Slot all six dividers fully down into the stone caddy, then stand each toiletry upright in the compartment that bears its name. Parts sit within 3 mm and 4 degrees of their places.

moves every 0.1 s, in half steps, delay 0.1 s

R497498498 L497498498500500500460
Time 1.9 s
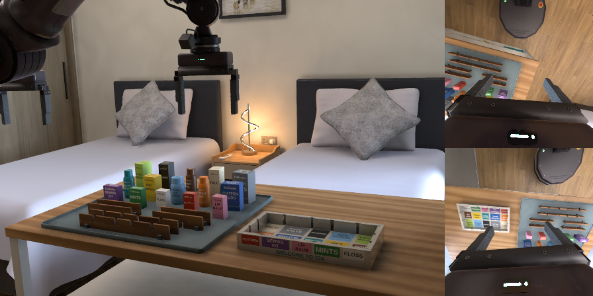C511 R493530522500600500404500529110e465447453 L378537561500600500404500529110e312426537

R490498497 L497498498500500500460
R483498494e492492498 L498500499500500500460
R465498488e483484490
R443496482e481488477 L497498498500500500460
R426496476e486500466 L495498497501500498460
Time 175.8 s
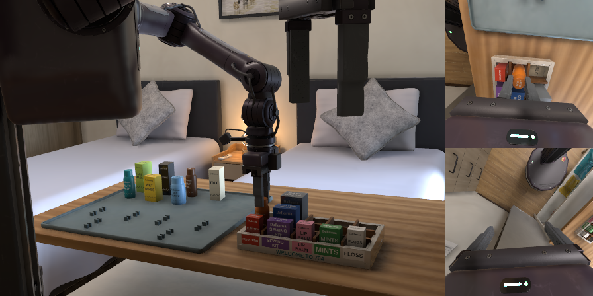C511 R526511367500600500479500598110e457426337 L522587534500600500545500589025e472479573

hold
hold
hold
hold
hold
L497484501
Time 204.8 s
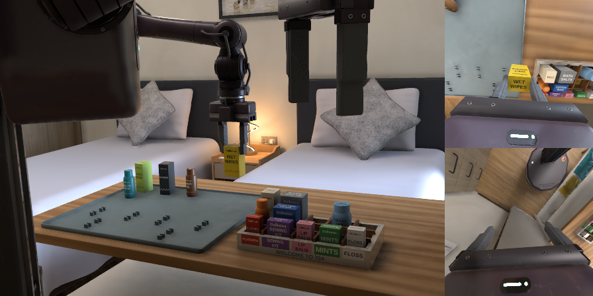C511 R526511368500600500479500598110e458425338 L512561561500600500588500453043e443477580

L575496426e601498488
L575496426501498498500e602484482
Re504502500 L575498426e604472471
Re503500499 L576498429498498499500e603466461
L576498429e603460450
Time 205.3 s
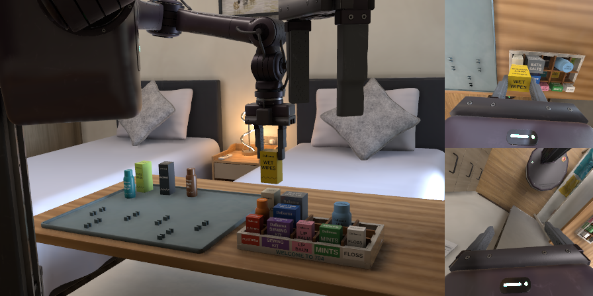C511 R526511367500600500479500598110e457426338 L533561540500600500589500454043e471472574

L576496429500498500500e598458442
L576496429e594470433
L574498428e584486431
L569504432501498498500
L557516444
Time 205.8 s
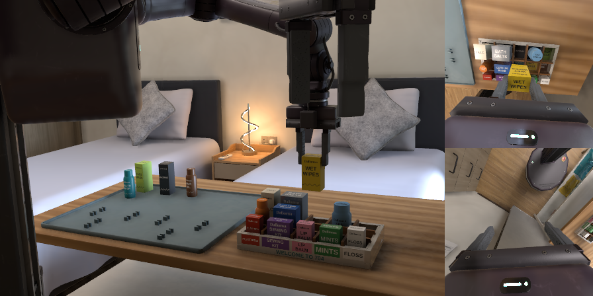C511 R526511367500600500479500598110e457425338 L553561523500600501589500455043e491465560

L544528459
L525532478
L507528492
L498516499
hold
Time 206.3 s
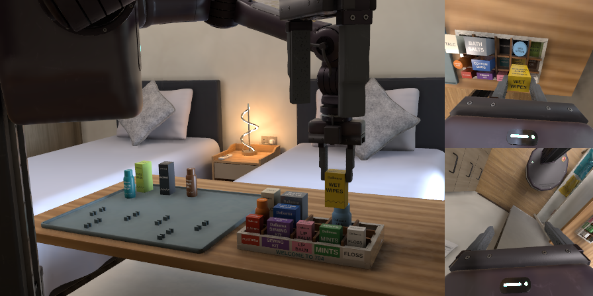C511 R526511367500600500479500598110e457426338 L562568514500600501590500456043e502470548

hold
hold
hold
hold
L497500505
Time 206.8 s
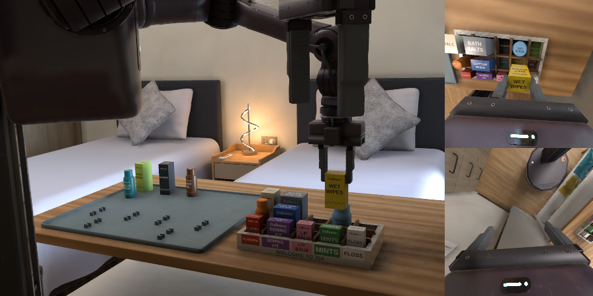C511 R526511367500600500479500598110e457426338 L562569514500600501590500456043e502470548

L494500506
hold
L496498502
hold
hold
L497506501
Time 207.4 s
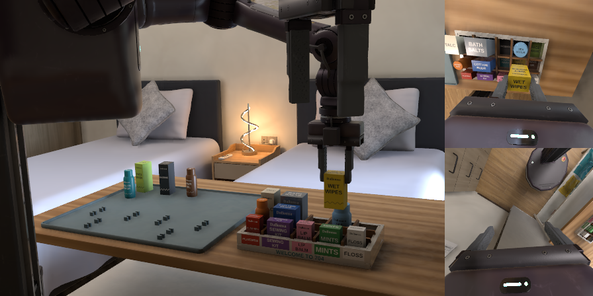C511 R526511367500600500479500598110e457426338 L561569515500600501590500456043e502470549

L497518501
L496540500
L497556498
L498562499
L497562501
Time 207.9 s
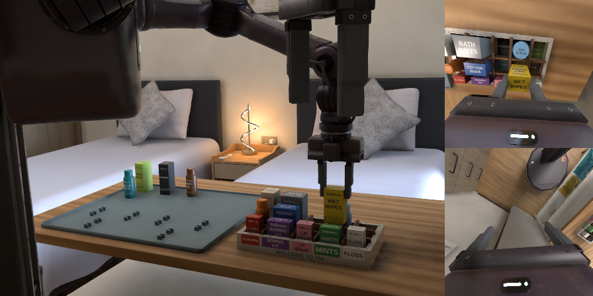C511 R526511367500600500479500598110e457426338 L561581514500600501590500456043e503477546

L497550501
L497534501
L497522501
L496512502500500500510
L496506502500500500507
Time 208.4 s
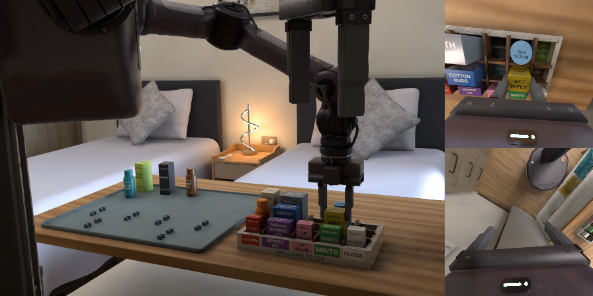C511 R526511367500600500479500598110e457426338 L561590514500600501590500456043e504482544

L497504501
hold
hold
hold
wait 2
L499486502e501490498
